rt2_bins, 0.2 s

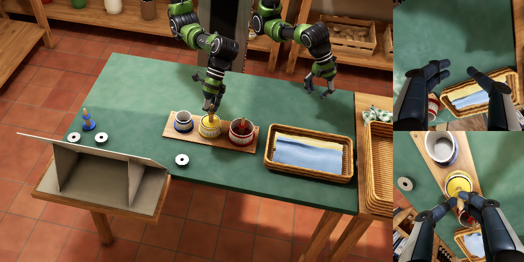R 538 66 136, 0 0 -100, -96 29 0, 1, tips 0 -10 145, 12 8 147, -12 7 146. L 347 440 127, 0 0 -100, 50 86 0, 31, tips 0 25 145, 12 -23 146, -12 -23 147. Base. Camera 1524 223 1187, -63 -13 -76, -22 97 1

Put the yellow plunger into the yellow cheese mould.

0 128 128 123 128 128 128 255 128 128 128 128 128 128 128 128 128 128 128 128 128 128 128 192 128 128 128 128 128 128 128 128 128 128 128 128
